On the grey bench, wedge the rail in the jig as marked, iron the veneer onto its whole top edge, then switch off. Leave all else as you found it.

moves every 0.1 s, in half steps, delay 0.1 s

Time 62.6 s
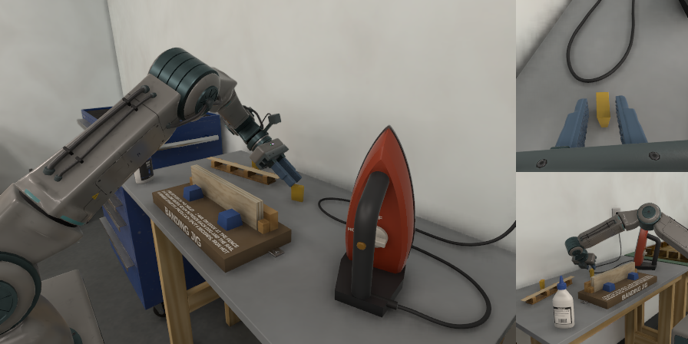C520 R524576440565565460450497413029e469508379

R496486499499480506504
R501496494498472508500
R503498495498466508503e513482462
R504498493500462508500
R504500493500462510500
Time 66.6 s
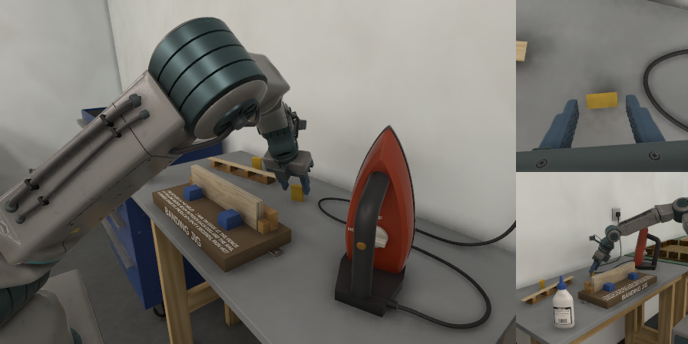C520 R526583437525587542586500449031e489505329

R499500498500500500490
R498502500500500500490
R498500500500500500490
hold
hold
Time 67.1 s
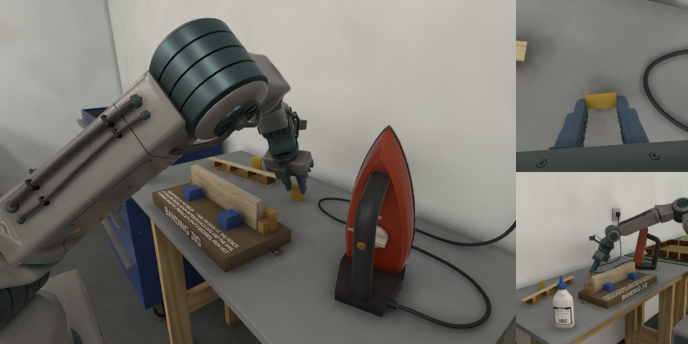C520 R526583437525587541586500449031e489505329

hold
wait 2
R497480497
R492458492
R477440476500506498500
R460436459502510499500
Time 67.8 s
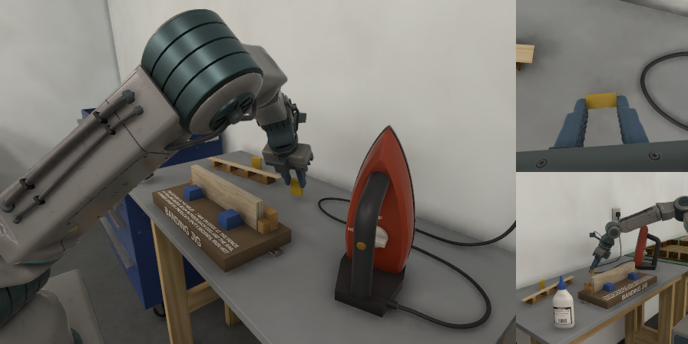C520 R524576435526587541585499447031e486501327

R445438446502514499500e448448459
R439446436502516499500
R435454431502516499500
R429458427502516499500
R429462427502518499500
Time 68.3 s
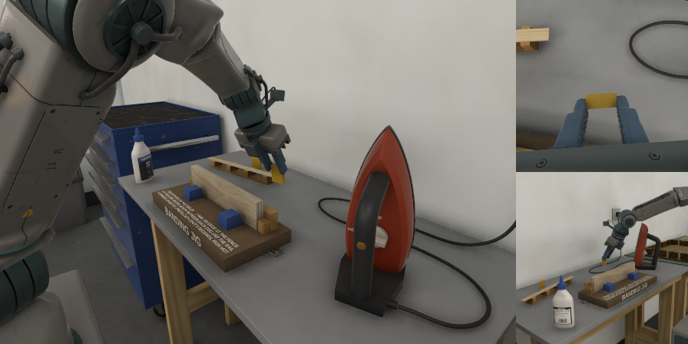C520 R508562419534586539577499436031e464484313

R430466425502518499500
R428472425502518499500e420474450
R428480423502518499500e438488442
R436492433502516499500
R449506446502514499500
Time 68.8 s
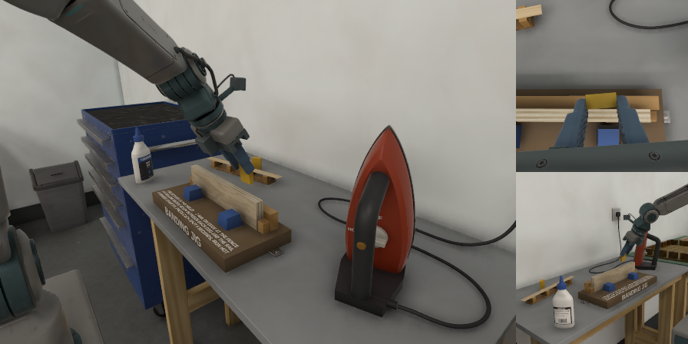C520 R491556400542584535565499424031e442477297

R471530468502510500500
R489548487
R500554500e485480554
R503546503
R502526500
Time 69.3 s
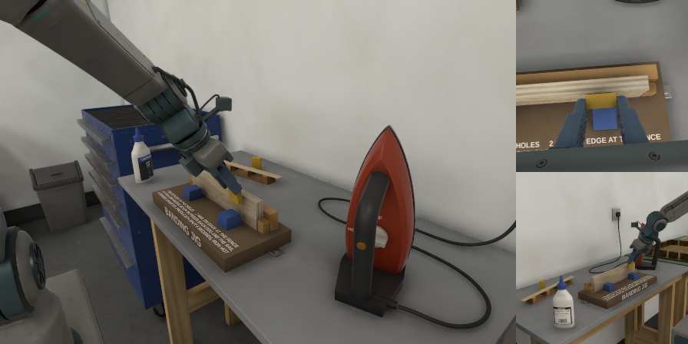C520 R488566396543584533562500421031e438474301

hold
hold
R497500497
R497504497
R498512500498502500500
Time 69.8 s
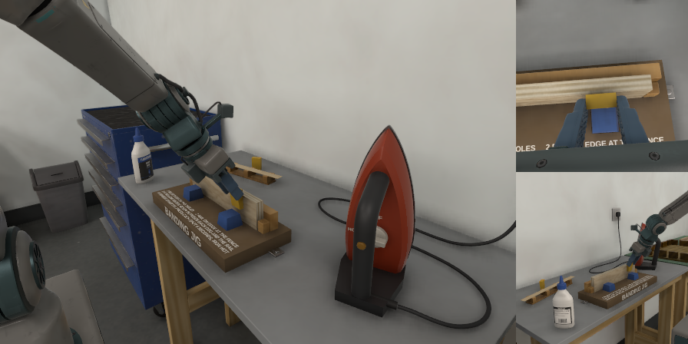C520 R488568396543584534562500421031e437474303

R500522502
R499528504498500501500
R499528498
R499530496
R499534496
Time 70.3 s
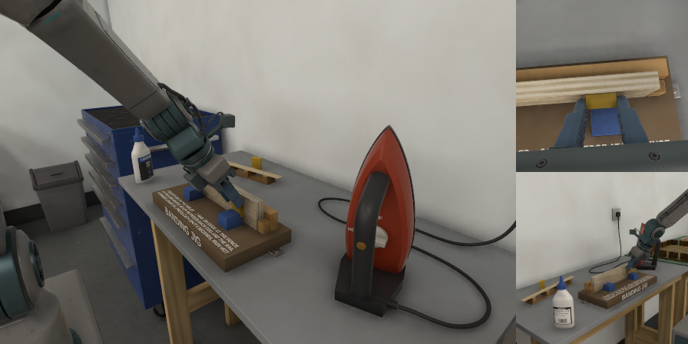C520 R489574397543584532561499421031e434471312

R497534497498500501500
R497530495497500503500
R497526495497500503500
hold
hold
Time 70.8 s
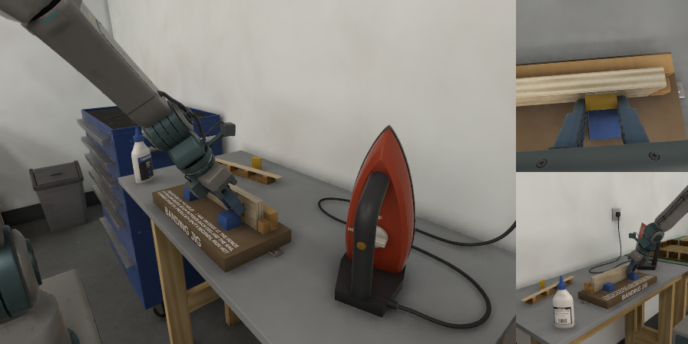C520 R489577397544584531561497421032e430470320

hold
R495512497500500502500
R500502498500500500510 B500500500
hold
hold
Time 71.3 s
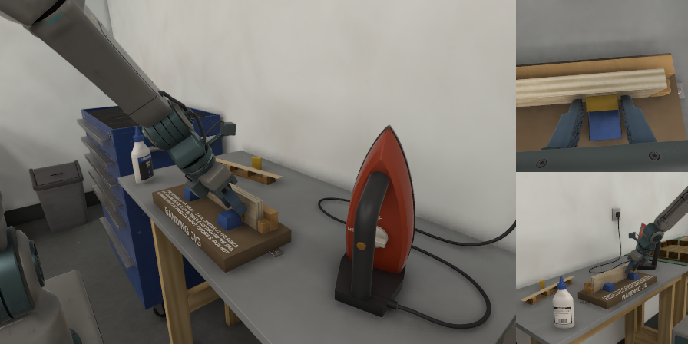C520 R489577397544585530561497421041e431470318

hold
hold
R499496498502500500490
R499496498502500500506
R492486492e504500493
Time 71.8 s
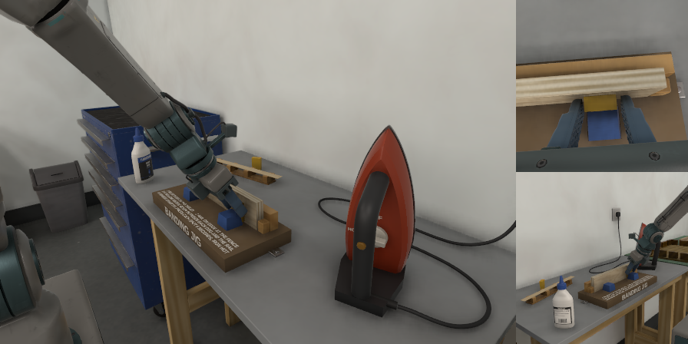C520 R489577397543585531561498421036e432470318

R486472488e508504467
R485452486
R487438493
R493446511500498498500
R497464530502494499503
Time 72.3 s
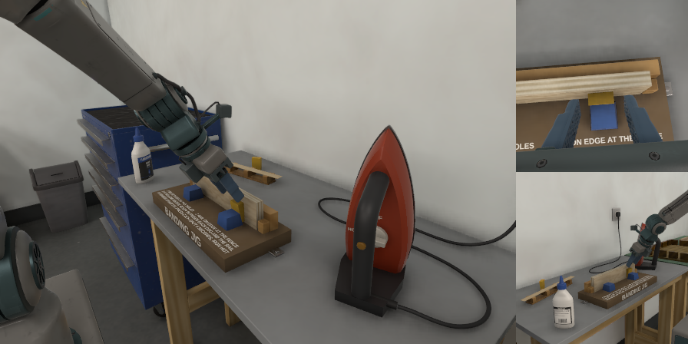C520 R488565397544584532561498421047e437474302

R502478560505490497500
R507486580507486496500e491482588
R506494586505484495500e477480602
R504496575507486496500e485488587
R506494567507488496500e513498565
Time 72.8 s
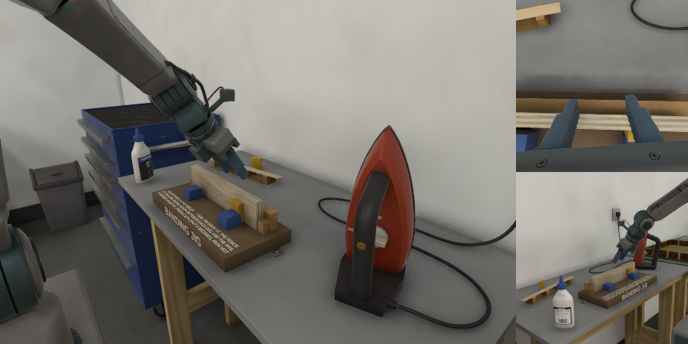C520 R489562417542581541570500429050e435471319

R508496570507488496500e555512546
R505502580507486496500e583524541
R508506586507486496500
R507508596510484494500
R507510605510482494500
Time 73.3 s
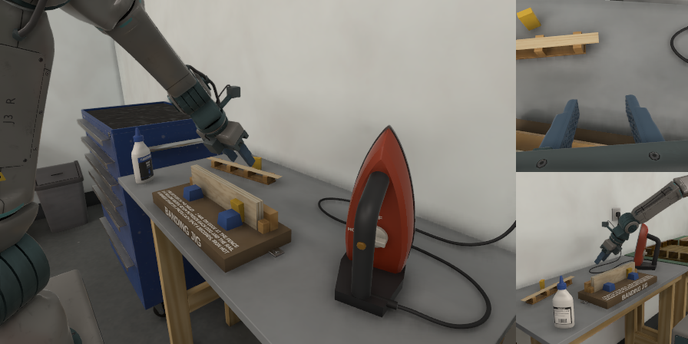C520 R492562439539577551578501438050e449475332

R507512607510480494500
R509512607510480494500
R506514609510482494500
R509516607510482494500
R509520607510482494500
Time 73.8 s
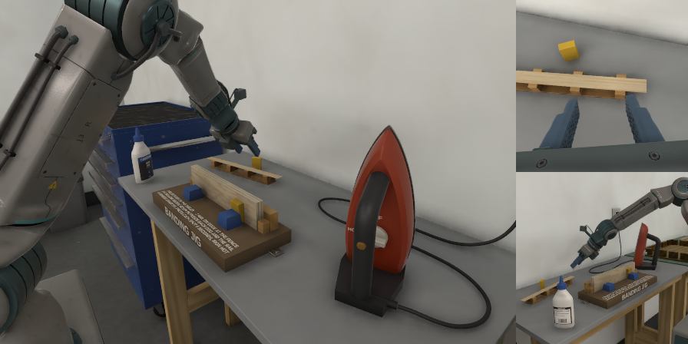C520 R494565468533570563588501453050e467488349

R508522603510482494500
R506524600510482494500
R507524588509484496500
R506520569507488498500
R504514544505492497500e526552535
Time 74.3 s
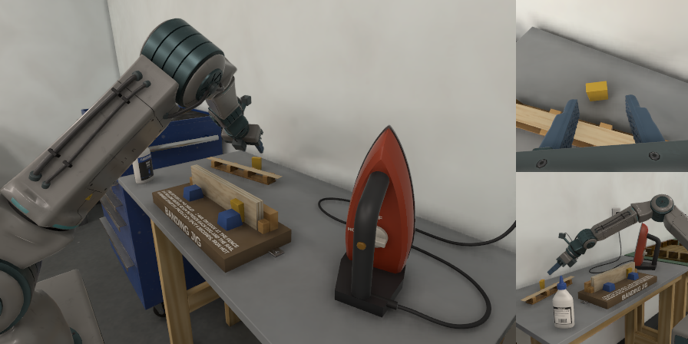C520 R496571493526565572594500466050e476504366

R500506518e519534517
hold
hold
hold
R501512504
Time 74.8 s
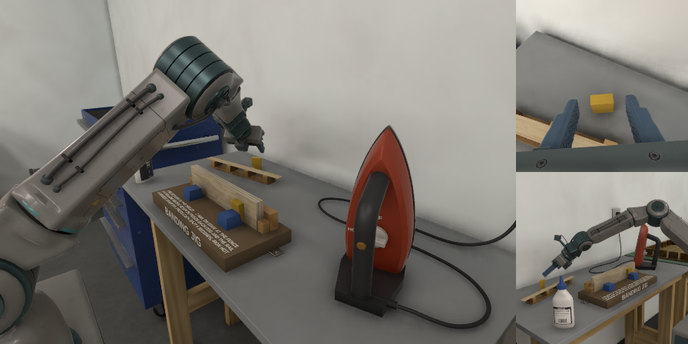C520 R496572496525564573595500468050e477507368

R502526511
R502538517
R502540517
R503538515
R501532513
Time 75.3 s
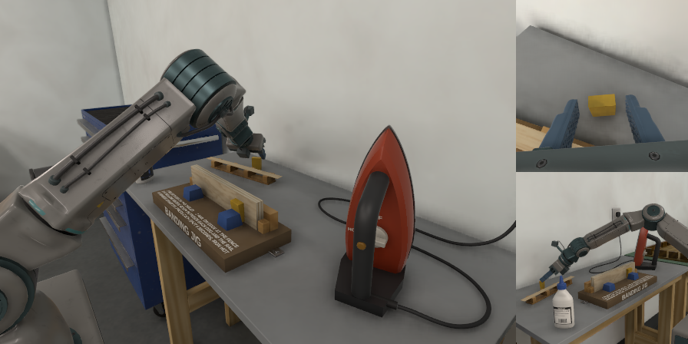C520 R497580500525564573595500468050e478512373

R499518506
R498506500
hold
R499502498500500498460
R499500498500500498460
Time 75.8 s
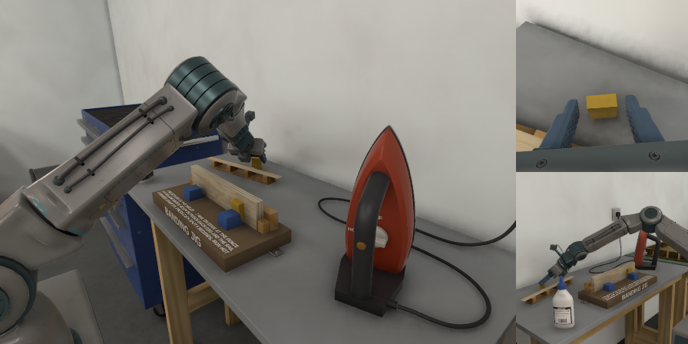C520 R498583501525564573595500468046e478513374

R497500497500500500460
R499500498502500500490
R499502498502500500490
R497502497500500500490
hold
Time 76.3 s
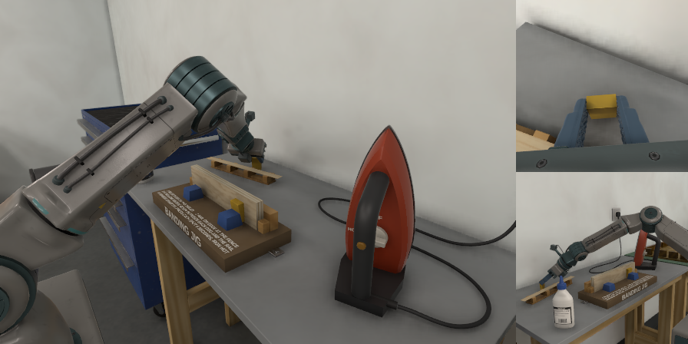C520 R498583501525563573595500468031e478513374

hold
hold
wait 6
R498480493
R493460488500502500500
R482446471500506498500e493470478
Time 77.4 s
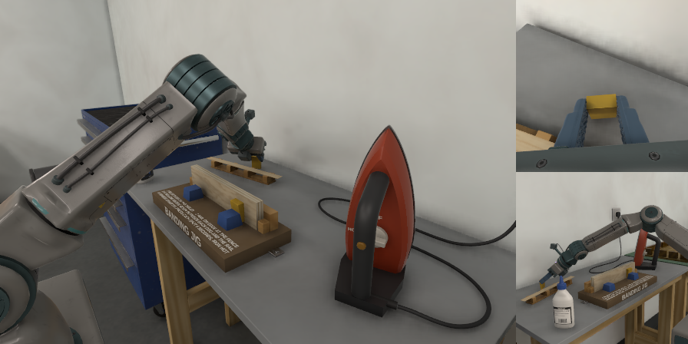C520 R497578500525563573594500467031e477511373

R471448452500510498500
R461448433502516499500
R453454421502518500500
R451462416502520499500e452434453
R450468412500522498500e450442453
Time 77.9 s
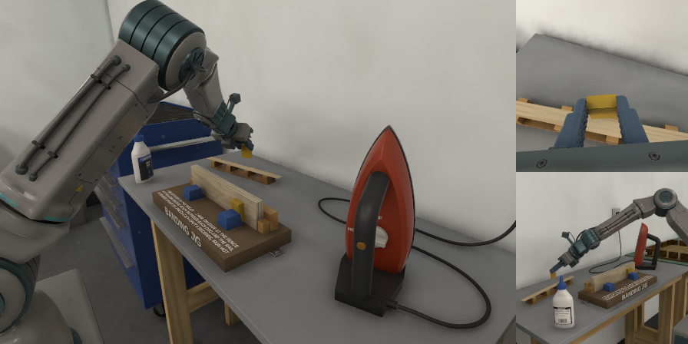C520 R488565483536562570589500455031e466492360

R448470411500522498500
R448472411502520500500
R448474409502522500500
R448476409500522498500
R446476411500522498500
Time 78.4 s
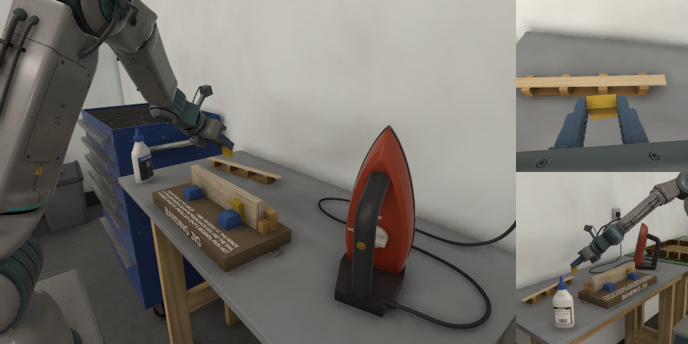C520 R475558459550560563578499438031e444476346

R446480409502522499500
R447484407502522499500
R446490411500520498500
R453500423500518500500
R466512438500516500500
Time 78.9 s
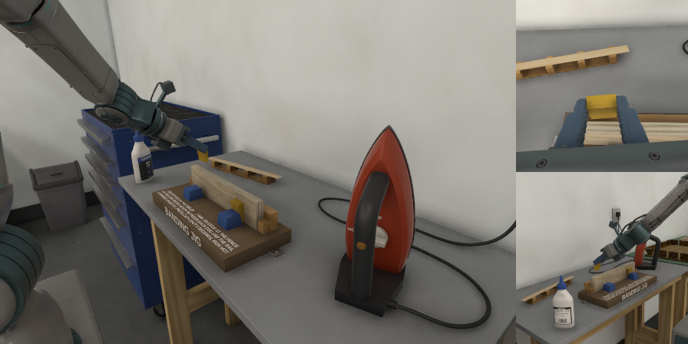C520 R462555436562558553566499425031e413469333

R482534463500512500500
R496550483
R505554497e607508541
R505544503
R503526503
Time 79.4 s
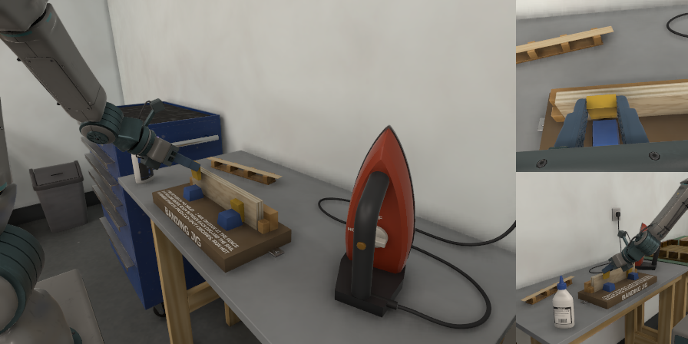C520 R461565432564558550561499421031e424470338

hold
R497500497
hold
R499502498
R501510502
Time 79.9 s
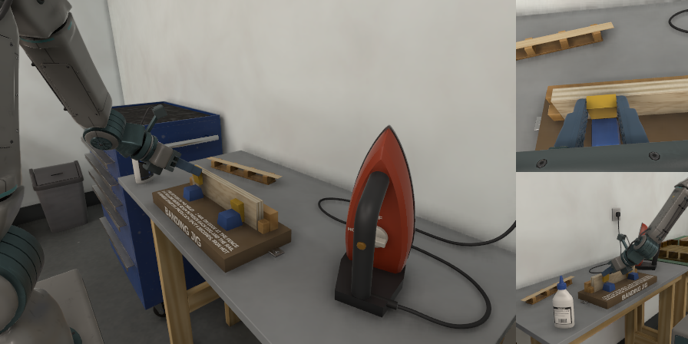C520 R461567432564558550562499421031e427470339

R503520505500502498500
R505526505
R501528502500500500500
R500530498500500502500
R500536498
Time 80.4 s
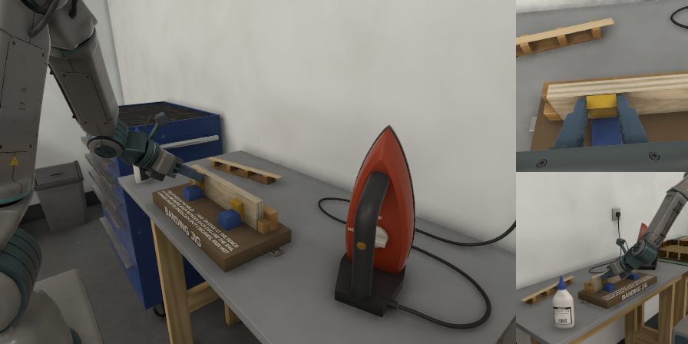C520 R462572433565557550561499421031e437473345

R500536500
R500536500497500503500
R500530498
hold
hold
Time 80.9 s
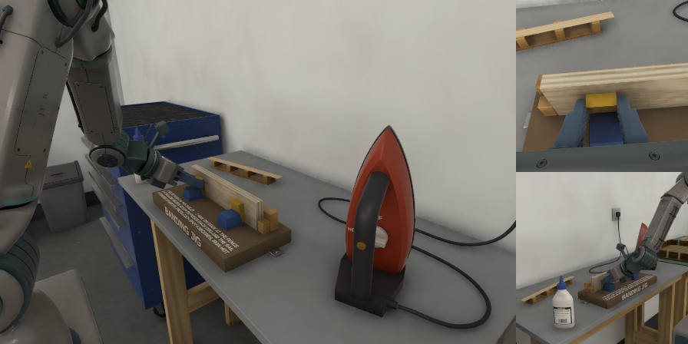C520 R462575433566556550561499421031e441475349

R499512498499500504500
R499504498500500502515
R499502498500500500500
hold
hold
R497496497
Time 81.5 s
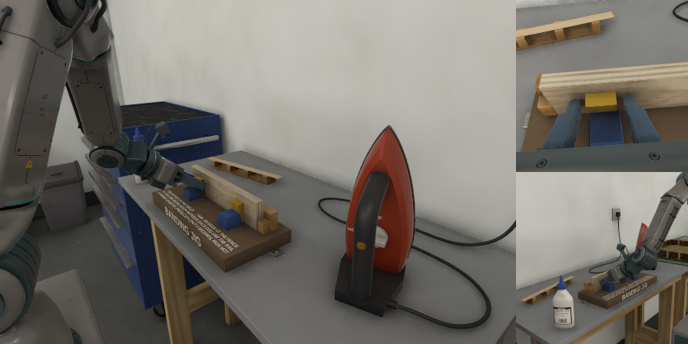C520 R462576433566556550561499421046e441475349

R493478494
R488460491e463482466
R486448490
R488448497500496500500
R500460518500488500500
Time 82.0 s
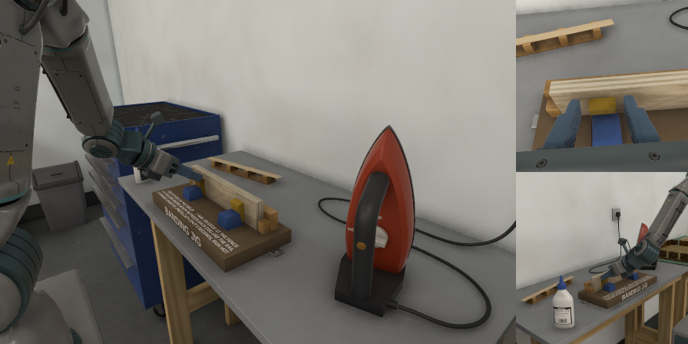C520 R460567432566556550561499421046e426470339

R513474540500480500500
R530482563500472502500
R533482576500466500500
R534484578498464500500
R535488576498464500497e596528521
